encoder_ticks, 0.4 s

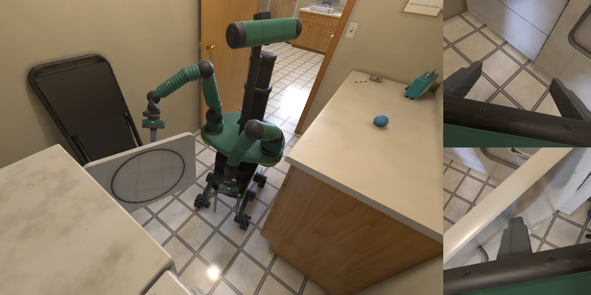R joints 26 6 -21 117 -136 -55 81, 434 -381 771, 51 25 -82, 46 -89 1, 0. L joints -13 49 21 135 -128 63 -10, 479 104 529, 72 25 -64, 33 -94 1, 110. Torso joints 319. Base. Camera 1030 265 1528, -69 -28 -67, -43 90 7
2346,2115,1810,3379,504,1418,2964,0,1898,2606,2289,3584,595,2769,1936,110,319,0,0,2048

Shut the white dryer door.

2230,2079,1897,3439,557,1604,3136,0,1898,2606,2289,3584,595,2769,1936,110,319,0,0,2048
